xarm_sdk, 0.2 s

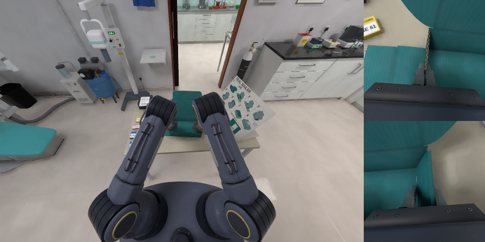R 597 -131 28, 53 -1 -85, -4 -100 -1, 35. L 616 82 24, 56 -3 -83, -5 -100 1, 3. Base. Head 0 52. Camera 48 0 790, 62 0 -78, 0 -100 0
right.set_servo_cartesian([597.5, -130.7, 28.0, -179.2, -32.0, -2.7])
right.set_gripper_position(268)
left.set_servo_cartesian([616.4, 82.3, 23.7, 179.6, -34.4, -2.7])
left.set_gripper_position(20)
base.move(0.0, 0.0, 0.0)
head.move(-0.1, 51.6)

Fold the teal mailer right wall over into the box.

right.set_servo_cartesian([598.2, -138.4, 27.1, -180.4, -33.0, -2.6])
right.set_gripper_position(190)
left.set_servo_cartesian([614.9, 86.3, 15.2, 179.8, -35.0, -2.7])
left.set_gripper_position(1)
head.move(0.0, 51.6)
